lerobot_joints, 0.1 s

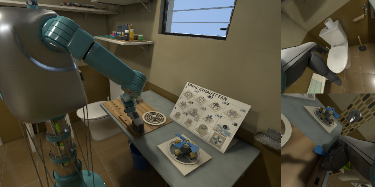R joints 50 30 -102 76 47 -89 167, 347 -297 26, 0 0 -100, -22 -98 0, 10, tips 18 29 106, 18 64 108, 7 43 74. L joints 16 78 -56 111 16 -48 90, 366 446 157, 0 0 -100, -91 -42 0, 96, tips 15 12 123, 21 -106 124, 4 -106 125. Torso joints 507. Base. Camera -194 -767 627, 69 59 -42, 66 -75 4
{"right_j1.pos": 49.8, "right_j2.pos": 29.9, "right_j3.pos": -101.6, "right_j4.pos": 75.6, "right_j5.pos": 46.8, "right_j6.pos": -89.0, "right_j7.pos": 167.1, "right_grip.pos": 10, "right_thumb_x.pos": 17.6, "right_thumb_y.pos": 29.0, "right_thumb_z.pos": 106.4, "right_index_x.pos": 17.6, "right_index_y.pos": 64.0, "right_index_z.pos": 108.0, "right_middle_x.pos": 6.6, "right_middle_y.pos": 43.4, "right_middle_z.pos": 73.8, "left_j1.pos": 16.2, "left_j2.pos": 78.4, "left_j3.pos": -56.0, "left_j4.pos": 110.8, "left_j5.pos": 16.0, "left_j6.pos": -48.0, "left_j7.pos": 89.8, "left_grip.pos": 100, "left_thumb_x.pos": 15.2, "left_thumb_y.pos": 12.0, "left_thumb_z.pos": 123.1, "left_index_x.pos": 21.2, "left_index_y.pos": -105.6, "left_index_z.pos": 124.2, "left_middle_x.pos": 4.1, "left_middle_y.pos": -106.2, "left_middle_z.pos": 125.3, "t1.pos": 507.0, "forward.pos": 0.0, "left.pos": 0.0, "turn_left.pos": 0.0}

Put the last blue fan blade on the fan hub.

{"right_j1.pos": 49.8, "right_j2.pos": 29.9, "right_j3.pos": -101.5, "right_j4.pos": 75.7, "right_j5.pos": 46.8, "right_j6.pos": -89.0, "right_j7.pos": 167.2, "right_grip.pos": 6, "right_thumb_x.pos": 17.6, "right_thumb_y.pos": 30.8, "right_thumb_z.pos": 106.3, "right_index_x.pos": 18.5, "right_index_y.pos": 59.0, "right_index_z.pos": 108.0, "right_middle_x.pos": 6.6, "right_middle_y.pos": 43.4, "right_middle_z.pos": 73.9, "left_j1.pos": 16.2, "left_j2.pos": 78.4, "left_j3.pos": -56.0, "left_j4.pos": 110.8, "left_j5.pos": 16.0, "left_j6.pos": -48.0, "left_j7.pos": 89.8, "left_grip.pos": 100, "left_thumb_x.pos": 15.1, "left_thumb_y.pos": 11.9, "left_thumb_z.pos": 123.1, "left_index_x.pos": 21.2, "left_index_y.pos": -105.6, "left_index_z.pos": 124.3, "left_middle_x.pos": 4.1, "left_middle_y.pos": -106.1, "left_middle_z.pos": 125.3, "t1.pos": 507.0, "forward.pos": 0.0, "left.pos": 0.0, "turn_left.pos": 0.0}
